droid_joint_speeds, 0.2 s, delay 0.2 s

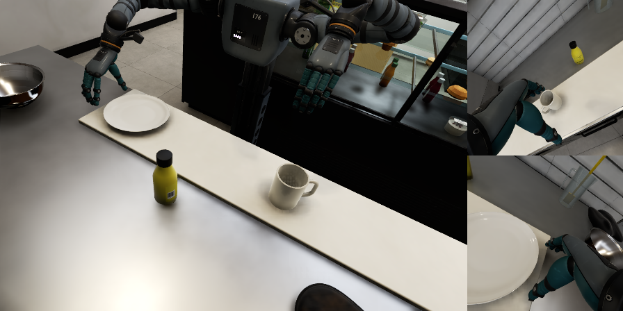R joints 62 72 -66 106 -116 56 -137, 487 -281 50, 0 14 -99, 100 -5 -1, 96, tips 15 -12 123, 21 106 124, 4 106 125, -13 107 122, -28 104 102. L joints -4 108 31 115 98 -74 35, 402 297 259, 0 0 -100, -100 0 0, 96, tips 15 12 123, 21 -106 124, 4 -106 125, -13 -107 122, -28 -104 102. Torso joints 768. Camera 1007 371 575, -68 -25 -69, -47 87 15

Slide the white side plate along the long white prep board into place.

[0.01, -0.23, -0.02, 0.19, -0.31, 0.22, 0.40, 0.00, 0.000, 0.000, 0.000, 0.000, 0.000, 0.000, 0.000, 0.000, 0.000, 0.000, 0.000, 0.000, 0.000, 0.000, 0.000, 0.01, -0.01, 0.00, 0.00, 0.00, -0.01, 0.00, 0.00, 0.000, 0.000, 0.000, 0.000, 0.000, 0.000, 0.000, 0.000, 0.000, 0.000, 0.000, 0.000, 0.000, 0.000, 0.000, 0.000]
